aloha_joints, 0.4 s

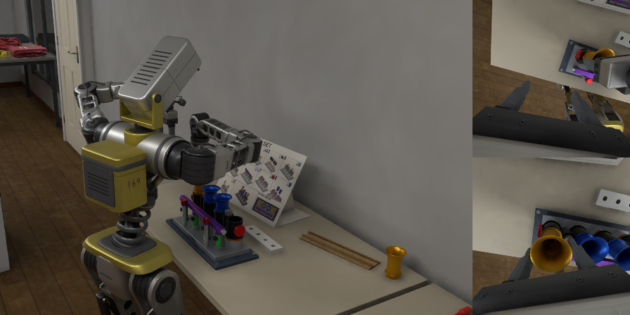R joints 84 -7 -84 73 -98 94 76, 415 114 204, 0 1 -100, 6 -100 -1, 66. L joints 115 62 -99 114 -73 98 36, 383 261 319, -1 -1 -100, -28 -96 1, 80. Torso joints 466. Base. Camera -974 -1186 931, 73 59 -33, 64 -77 2
[2.008, 1.080, -1.720, 1.989, -1.280, 1.704, 0.628, 0.73, 1.461, -0.121, -1.458, 1.276, -1.715, 1.649, 1.321, 0.60, 0.466, 0.000, 0.000, 0.000]

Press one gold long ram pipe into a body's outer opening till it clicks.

[2.007, 1.080, -1.720, 1.988, -1.280, 1.703, 0.628, 0.73, 1.448, -0.121, -1.469, 1.273, -1.725, 1.636, 1.319, 0.51, 0.466, 0.000, 0.000, 0.000]
